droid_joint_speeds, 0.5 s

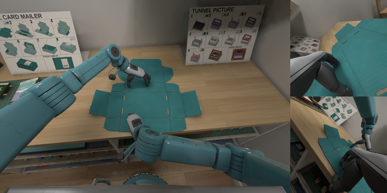R joints 34 13 -77 117 -9 -88 61, 352 45 0, 10 3 -99, 94 34 10, 25, tips 17 19 107, 17 74 107, 6 44 74. L joints 70 7 -60 40 87 -64 -65, 595 37 17, 0 -1 -100, -12 99 -1, 81, tips 16 2 125, 21 -94 126, 4 -94 125. Torso joints 291. Base. Head 0 54. Camera 147 -1 536, 58 0 -81, 0 -100 0

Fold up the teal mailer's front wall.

[0.04, 0.01, -0.01, -0.04, 0.04, 0.03, 0.02, 0.75, 0.000, -0.002, -0.001, 0.000, 0.000, 0.000, 0.000, 0.000, 0.000, 0.01, -0.03, 0.01, -0.08, 0.01, 0.00, -0.05, 0.17, -0.001, -0.002, -0.001, 0.000, 0.000, 0.000, 0.002, -0.001, 0.000, -0.002, 0.000, 0.000, 0.000, 0.00, 0.00]
